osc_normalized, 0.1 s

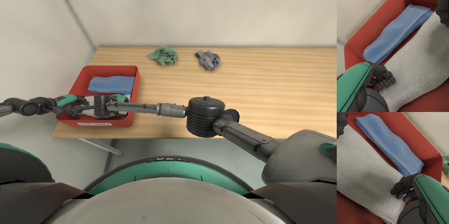R 397 256 842, -1 0 -100, 98 19 -1, 62, tips 15 8 124, 21 86 125, 4 85 126, -13 86 122, -28 88 109. L 395 456 843, 1 0 -100, -98 19 -1, 62, tips 15 -8 125, 21 -85 126, 4 -85 125, -12 -86 122, -28 -88 110. Base. Head 0 57. Camera 93 1 1355, 49 0 -87, 0 -100 0

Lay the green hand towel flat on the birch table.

[-0.004, -0.001, 0.066, 0.002, 0.021, 0.000, -0.30, 0.000, 0.000, 0.000, 0.000, 0.000, 0.000, 0.000, 0.000, 0.000, 0.000, 0.000, 0.000, 0.000, 0.000, 0.000, -0.004, 0.002, 0.064, -0.001, 0.021, 0.000, -0.29, 0.000, 0.000, 0.000, 0.000, 0.000, 0.000, 0.000, 0.000, 0.000, 0.000, 0.000, 0.000, 0.000, 0.000, 0.000, 0.000, 0.000, 0.000, 0.000, 0.000]
